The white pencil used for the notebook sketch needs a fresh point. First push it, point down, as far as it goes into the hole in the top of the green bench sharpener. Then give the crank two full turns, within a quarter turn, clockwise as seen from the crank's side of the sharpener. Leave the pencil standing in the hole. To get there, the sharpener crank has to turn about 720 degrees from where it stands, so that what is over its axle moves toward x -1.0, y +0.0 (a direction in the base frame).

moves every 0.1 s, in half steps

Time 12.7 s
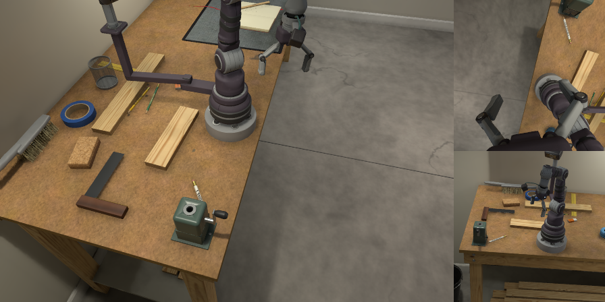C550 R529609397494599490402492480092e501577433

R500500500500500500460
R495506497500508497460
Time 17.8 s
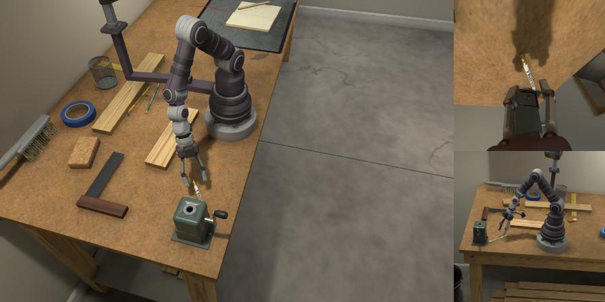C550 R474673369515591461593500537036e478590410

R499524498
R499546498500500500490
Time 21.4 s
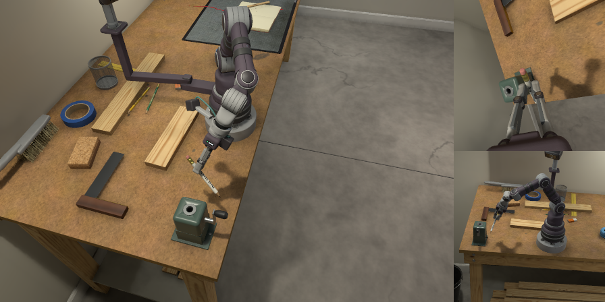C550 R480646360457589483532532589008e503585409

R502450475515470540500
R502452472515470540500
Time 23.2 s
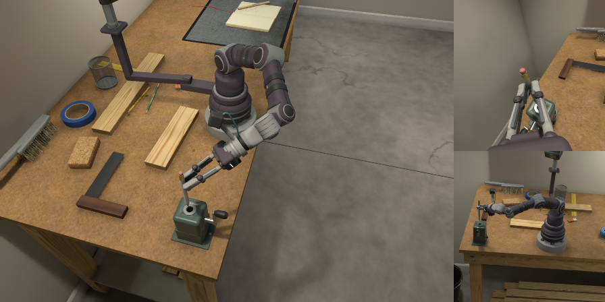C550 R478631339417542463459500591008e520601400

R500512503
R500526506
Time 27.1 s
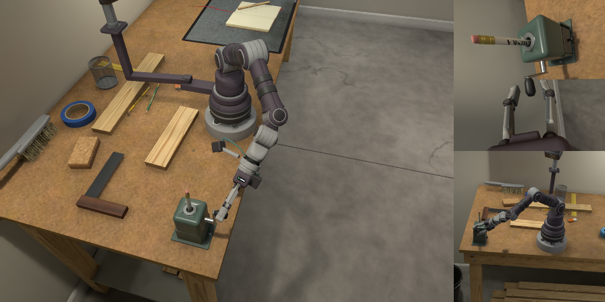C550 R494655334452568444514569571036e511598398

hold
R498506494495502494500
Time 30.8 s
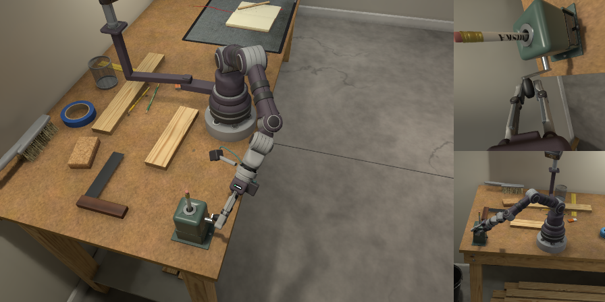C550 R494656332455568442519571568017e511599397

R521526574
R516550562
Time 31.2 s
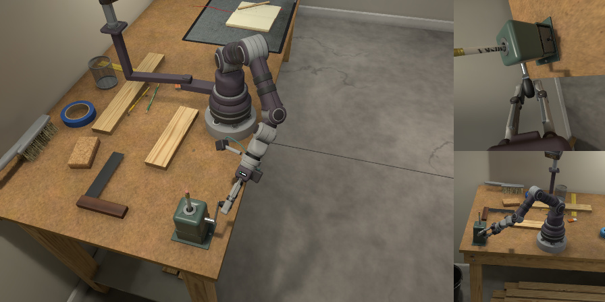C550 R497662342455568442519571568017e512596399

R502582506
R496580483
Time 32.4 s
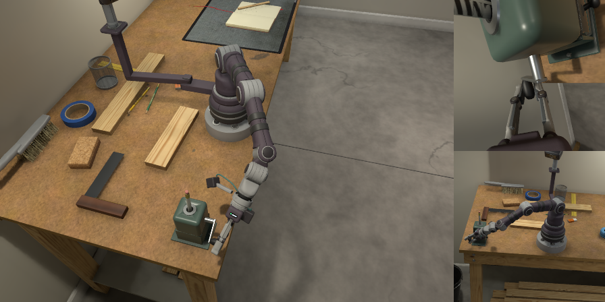C550 R491670322455568442519570568017e510616390

R505418515
R511428538
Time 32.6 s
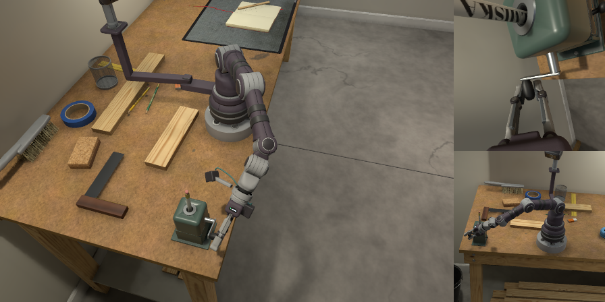C550 R491663322455568442519570568017e510611391

R514442551
R517460554
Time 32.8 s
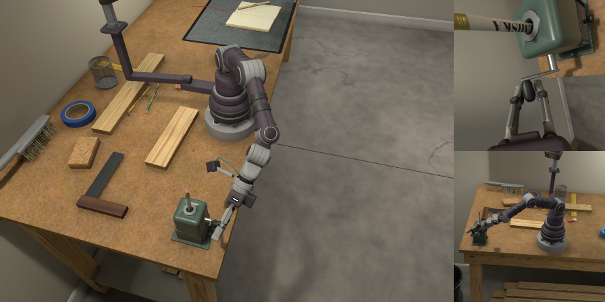C550 R492659326455569443519570569019e510605394

R515474548
R510488536
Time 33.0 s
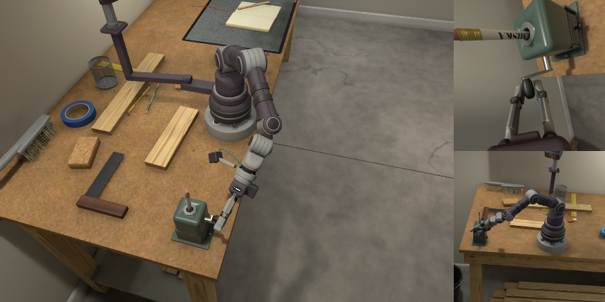C550 R493657330455568442519571568017e511600396

hold
hold
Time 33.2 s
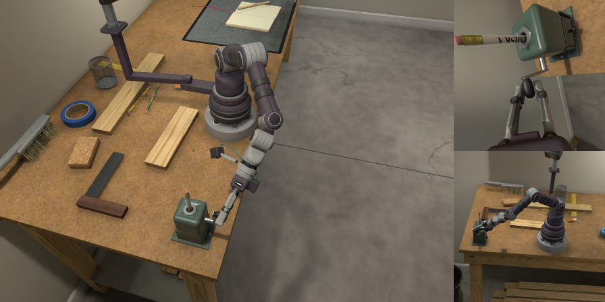C550 R494656332455568442519571568017e511598398

hold
hold
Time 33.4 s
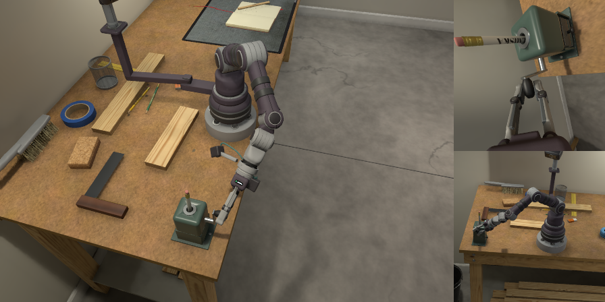C550 R494656333455568442519571568017e511598398

R500498500500500500519
hold
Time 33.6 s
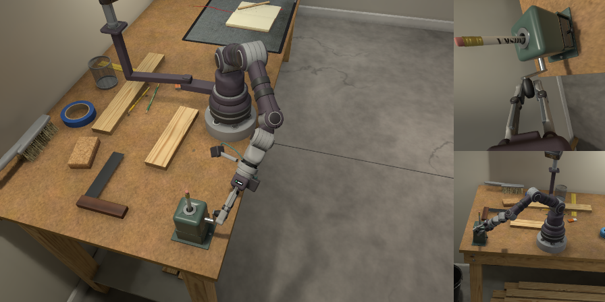C550 R494656333455568442519571568017e511598398

hold
hold
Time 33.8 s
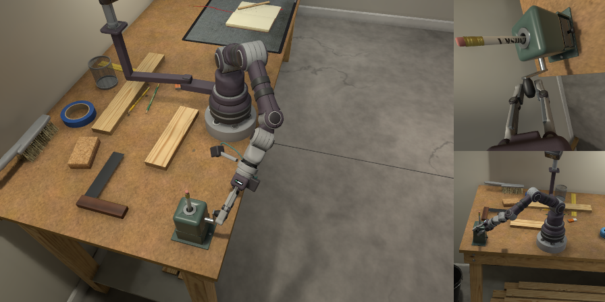C550 R494656333455568442519571568024e511598398

hold
hold
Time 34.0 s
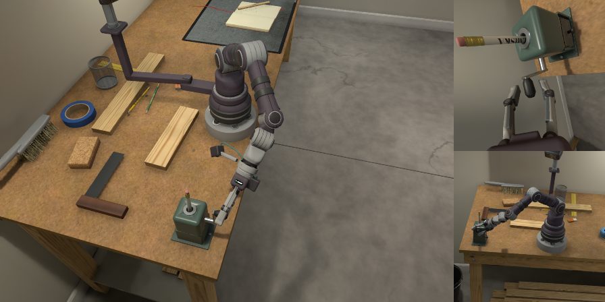C550 R494656333455568442519571568036e511598398

R503498503500500500514
R514480517
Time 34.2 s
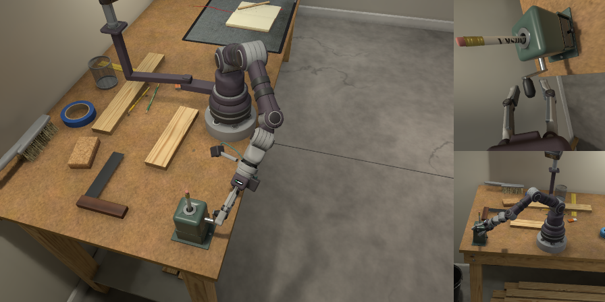C550 R494656333455568442519571568039e511598398

R527460532
R540438544
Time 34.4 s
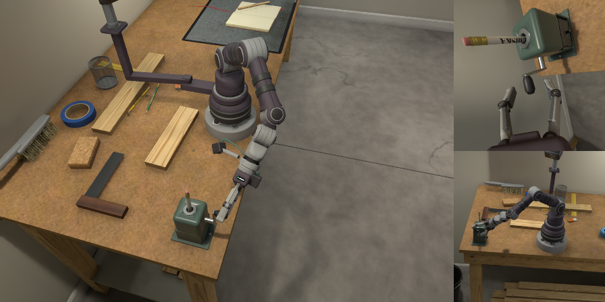C550 R496654335455568442519571568050e511596400

R546424548
R546422542
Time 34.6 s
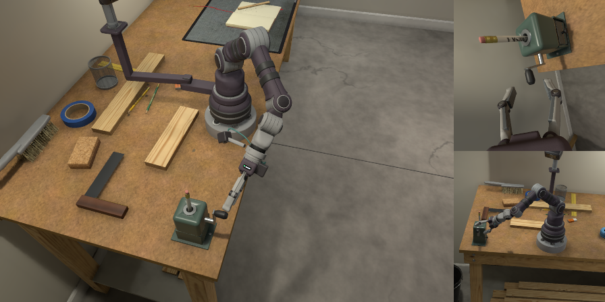C550 R499648338455568442519571568050e512592404

R543428535
R529452522
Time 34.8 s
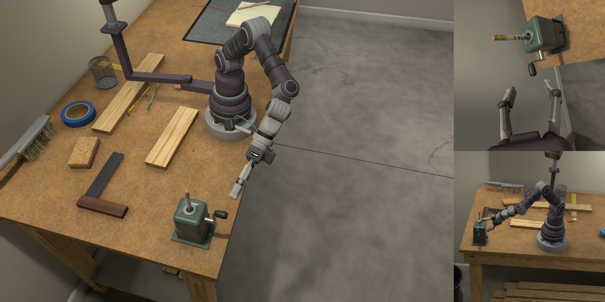C550 R503642341455568442519571568050e513589407

hold
R507490505
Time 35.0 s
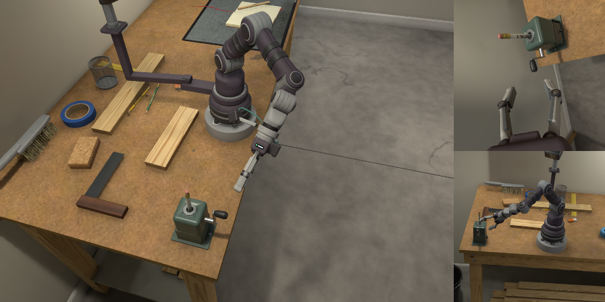C550 R505639343455568442519571568050e513588409

hold
hold
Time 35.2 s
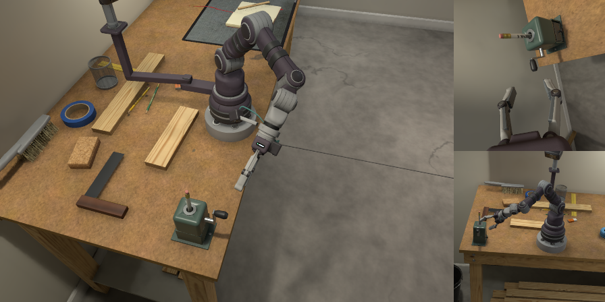C550 R505639343455568442519571568050e513588409

hold
hold
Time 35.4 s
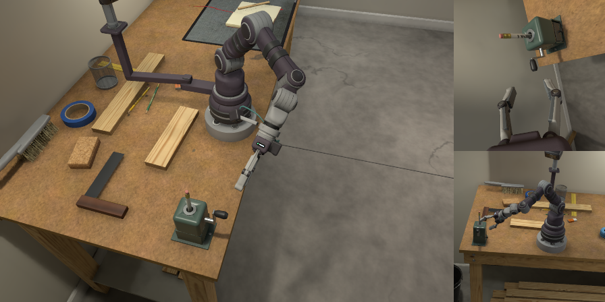C550 R505638343455568442519571568050e513588409

hold
hold
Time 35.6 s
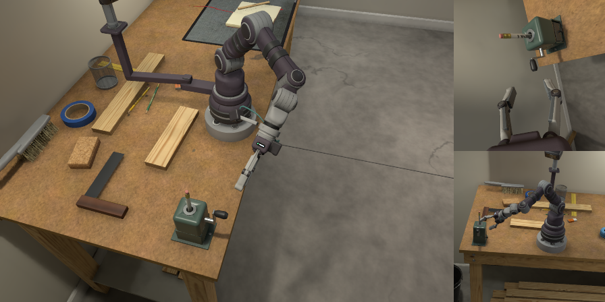C550 R505638343455568442519571568050e513588409

hold
hold
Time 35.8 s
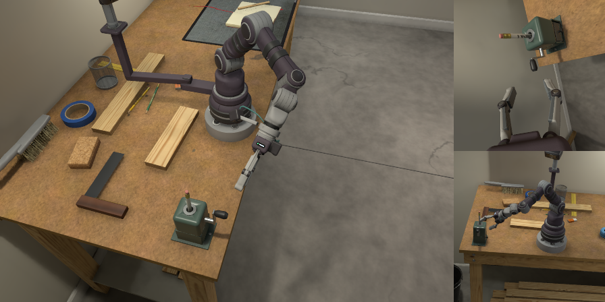C550 R505638343455568442519571568050e513588409

hold
hold
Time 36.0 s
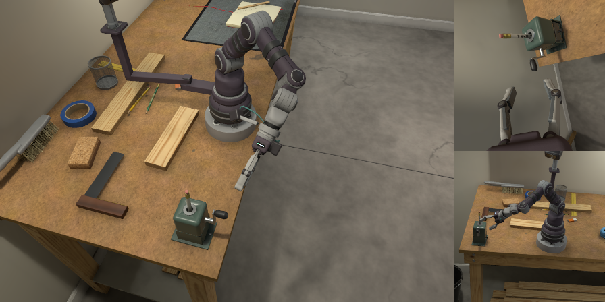C550 R505638343455568442519571568050e513588409

done
